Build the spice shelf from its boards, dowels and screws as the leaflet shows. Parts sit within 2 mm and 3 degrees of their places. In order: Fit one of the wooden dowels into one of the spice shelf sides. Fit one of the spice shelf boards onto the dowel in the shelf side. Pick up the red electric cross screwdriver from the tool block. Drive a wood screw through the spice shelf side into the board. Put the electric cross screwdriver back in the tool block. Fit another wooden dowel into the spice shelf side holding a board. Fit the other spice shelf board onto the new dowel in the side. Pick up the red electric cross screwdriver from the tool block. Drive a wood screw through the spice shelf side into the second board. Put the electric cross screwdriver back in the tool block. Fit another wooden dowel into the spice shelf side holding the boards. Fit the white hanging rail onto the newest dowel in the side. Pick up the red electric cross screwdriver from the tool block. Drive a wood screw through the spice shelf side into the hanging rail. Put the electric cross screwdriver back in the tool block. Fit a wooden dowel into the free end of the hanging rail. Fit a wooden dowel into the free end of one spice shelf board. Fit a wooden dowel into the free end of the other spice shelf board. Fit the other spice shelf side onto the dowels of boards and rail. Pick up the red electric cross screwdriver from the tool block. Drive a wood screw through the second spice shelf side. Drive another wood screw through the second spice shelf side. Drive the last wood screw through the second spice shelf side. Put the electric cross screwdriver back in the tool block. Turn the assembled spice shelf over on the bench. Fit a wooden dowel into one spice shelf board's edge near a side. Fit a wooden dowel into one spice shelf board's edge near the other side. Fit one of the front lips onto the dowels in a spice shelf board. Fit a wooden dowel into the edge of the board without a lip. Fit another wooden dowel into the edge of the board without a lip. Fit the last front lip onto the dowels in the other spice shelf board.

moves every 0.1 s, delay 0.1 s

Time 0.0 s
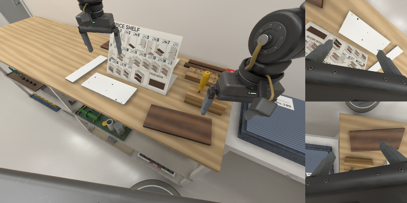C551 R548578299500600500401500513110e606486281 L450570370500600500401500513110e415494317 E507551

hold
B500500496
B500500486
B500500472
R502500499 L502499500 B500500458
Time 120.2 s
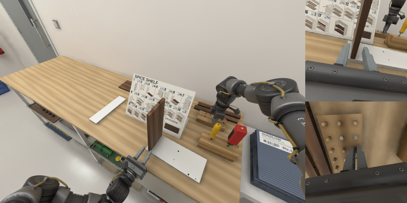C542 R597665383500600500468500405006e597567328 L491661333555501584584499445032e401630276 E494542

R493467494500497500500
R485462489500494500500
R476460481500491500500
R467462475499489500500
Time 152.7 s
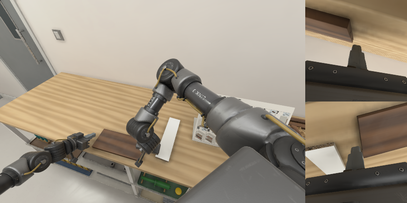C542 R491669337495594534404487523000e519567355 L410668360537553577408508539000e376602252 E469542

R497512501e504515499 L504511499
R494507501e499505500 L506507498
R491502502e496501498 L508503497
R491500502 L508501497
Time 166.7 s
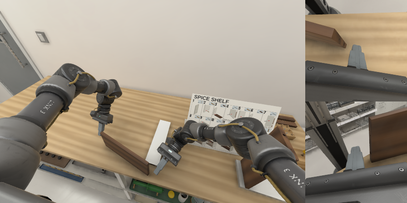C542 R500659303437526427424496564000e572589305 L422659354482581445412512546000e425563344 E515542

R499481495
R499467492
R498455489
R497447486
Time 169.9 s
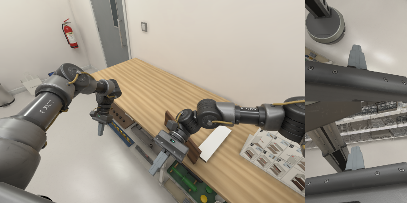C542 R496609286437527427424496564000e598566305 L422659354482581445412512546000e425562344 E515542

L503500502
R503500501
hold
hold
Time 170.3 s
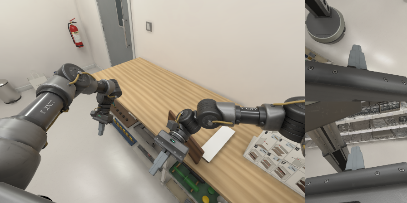C542 R496609286437526427424496565000e598566304 L422659354482581445412512546000e425563344 E515542

hold
hold
hold
hold
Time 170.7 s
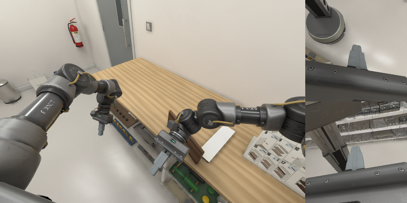C542 R496608286437526427424496564000e598566305 L423659354482581445412512546000e426563344 E515542

R500502500 L500502500
R500508499e500508500 L500508500e500508500
R500517499e500518500 L500517499e500517500
R500525500e500523500 L500525500e501524500
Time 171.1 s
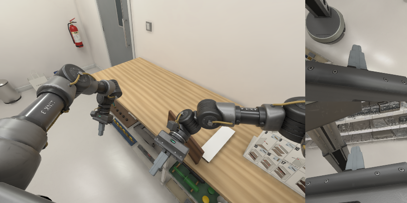C542 R496609286437526427424496564000e598566304 L422660354482581445412512546000e426563344 E515542

R500526501e499524500 L500527501e502526500
R500526501e499524500 L500526500e501526500
R500522500e500523500 L500522500e499523500
R500520499e501521500 L500519500e498520500
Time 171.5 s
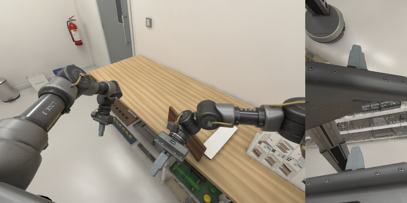C542 R496610286437526427424496564000e598567304 L422661354482581445412512546000e426565344 E515542

R500515499e502519500 L500514500e497516500
L500507500e498508500
hold
hold
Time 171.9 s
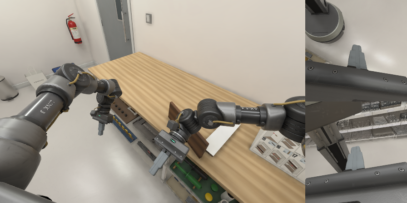C542 R496608286437526427424496565000e598565304 L422659354482581445412512546000e425562344 E515542

hold
hold
R501500501500500499500
R503501503498502495500
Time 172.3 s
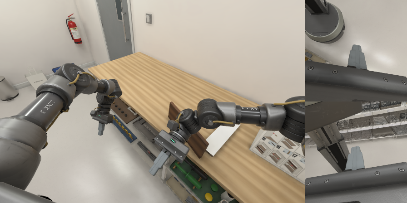C542 R496608286437526427424496564000e598565304 L422659354482581445412512546000e425563344 E515542

R505501505496506490500
R509501508493511482500
R514501511490514475500
R517500514488517471500
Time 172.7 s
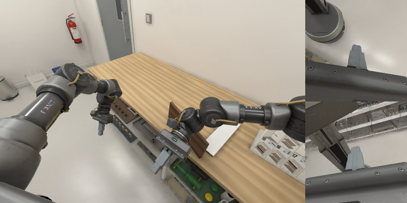C542 R499609288435533432432515572000e602562303 L422659354482581445412512546000e425563344 E515542

R517500515487519471500
R517500515487520472500
R517500514487521474500
R517499513487522474500
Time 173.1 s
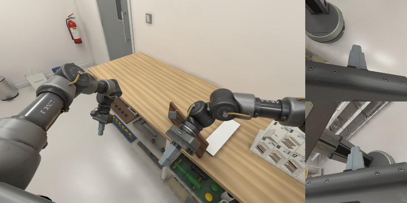C542 R505609294434546440461546579000e607558301 L422659354482581445412512546000e425563344 E515542

R517498514487523474500
R517497514487525475500
R518496514487526475500
R518495514486526477500
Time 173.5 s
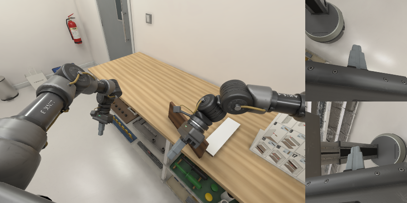C542 R512608299436560452507567574000e612553298 L422659354482581445412512546000e425563344 E515542

R518494514486527478540
R517494514487528479540
R517492514487529479540
R516490515487530480534e502479496
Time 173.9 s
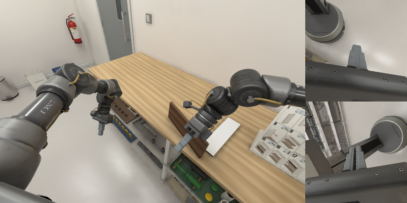C542 R519606305440571463553570549010e615547296 L422659354482581445412512546000e425563344 E515542

R516490515487531481500
R515490516487532481500
R513490517488532482500
R510490518489531484500
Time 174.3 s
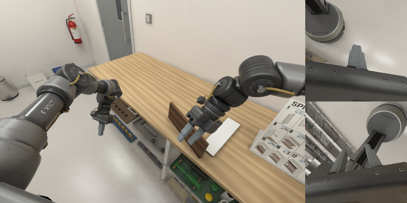C542 R527602312449582475585553500044e615538294 L422659354482581445412512546000e425563344 E515542

R508492519490530486500
R507495521490530486500
R505498523490531486500
R504501525490533486500
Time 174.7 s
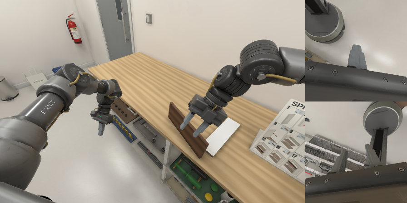C542 R530599321457589483584532456044e610534296 L422659354482581445412512546000e425563344 E515542

R502504525490534487500e479490509
R502506525491535487500e477486508
R501508525492535488500e475489509
R501510525493534488500e475494510
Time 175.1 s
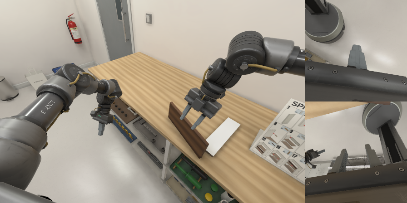C542 R531601331467594488557510418044e601529300 L422659354482581445412512546000e425563344 E515542

R501512525493535489500e473492509
R502513526493535489500e472495509
R502513526494535490500e471497509
R501514525495535490500e471500509
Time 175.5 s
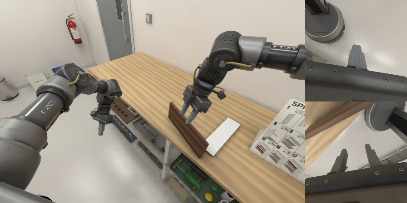C542 R532605341477597492512494401044e589527304 L422659354482581445412512546000e425563344 E515542

R501515525496536490500e470503509
R501516524497535491500e470503508
R502516524498534492500
R502516526499534492500
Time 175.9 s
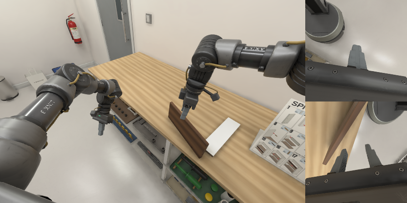C542 R532611350486599494468490406044e580528307 L422659354482581445412512546000e425563344 E515542

R502518527499536492500e464514508
R502518527500536492500e463514506
R502517526501534493500
R501513520502527495500
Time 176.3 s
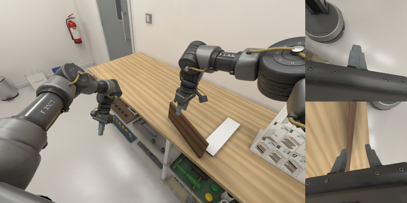C542 R533619362496600498422495438044e562536310 L422659354482581445412512546000e425563344 E515542

R501509513502518497500
R502505507501509498500
R501502502
hold
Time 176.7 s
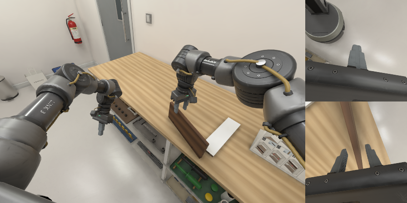C542 R533622367500600499410500457044e556540311 L422659354482581445412512546000e425563344 E515542

hold
R501505499
R502511498
R502520498
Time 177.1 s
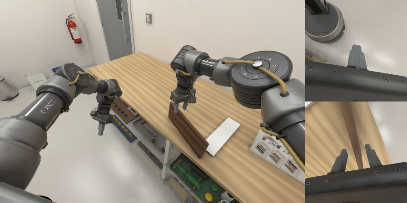C542 R533623367500600500410500457044e557540311 L423659354482581445412512546000e426563344 E515542

R502527499
R501532499
R499533500
R499531500501501500500
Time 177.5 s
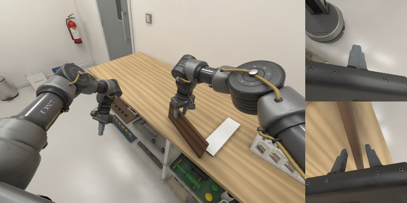C542 R534633367500600499410500457044e558547312 L422659354482581445412512546000e425563344 E515542

R500527500
R501520500
R501513500
R500505500
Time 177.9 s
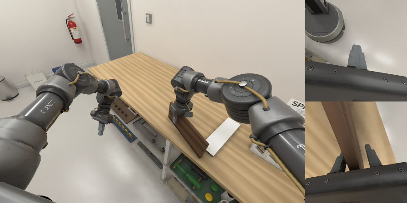C542 R534644367500600500409500458044e557555312 L422659354482581445412512546000e425563344 E515542

hold
hold
R500500500500500500460
R500500500500500500460
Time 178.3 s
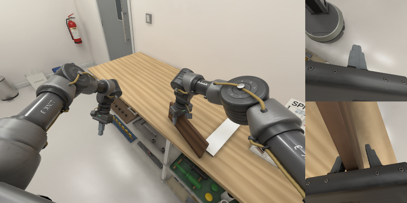C542 R534645367500600500409500457044e557556312 L422659354482581445412512546000e425563344 E515542

R500500499500500500461
hold
hold
hold
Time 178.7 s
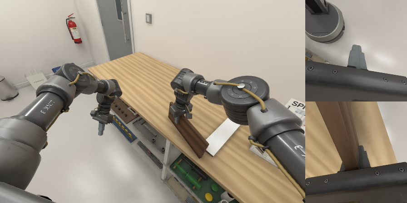C542 R534645367500600500409500457015e557556312 L422659354482581445412512546000e425563344 E515542

R500500500
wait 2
E498500
E486500
E462500
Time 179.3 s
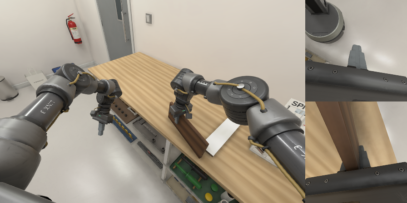C542 R534645367500600500410500457015e557556312 L422659354482581445412512546000e425563344 E515542

E431500
E401500
E374500
E355500
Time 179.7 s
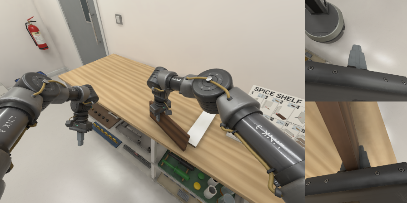C542 R490645371500600500427500432015e529556326 L388659325499581442402512517000e394563316 E497542

E344500
E342500
E350500
E367500
